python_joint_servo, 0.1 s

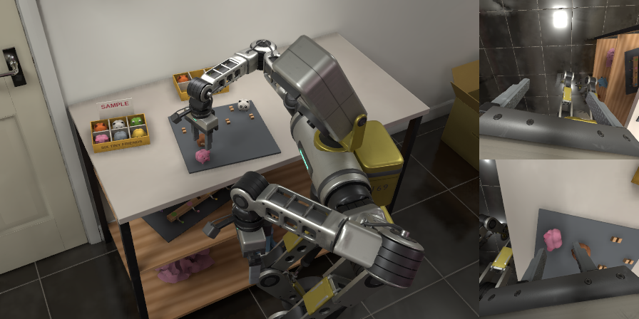R joints 59 84 -58 125 -92 93 8, 331 -350 877, 0 -2 -100, 52 -85 2, 51. L joints -12 128 38 120 -47 88 -134, 317 251 1066, 0 0 -100, 0 -100 0, 110. Torso joints 332. Base. Camera 488 926 2028, -16 -70 -69, -98 21 1
right.servo_j([1.033, 1.468, -1.005, 2.181, -1.612, 1.631, 0.147])
right.gripper.move(0.051)
left.servo_j([-0.218, 2.236, 0.670, 2.090, -0.829, 1.540, -2.332])
left.gripper.move(0.110)
torso.move(0.332)
base.move(0.000, 0.000, 0.000)

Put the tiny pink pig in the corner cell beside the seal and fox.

right.servo_j([1.130, 1.441, -1.107, 2.193, -1.604, 1.625, 0.223])
left.servo_j([-0.218, 2.235, 0.670, 2.091, -0.829, 1.538, -2.332])
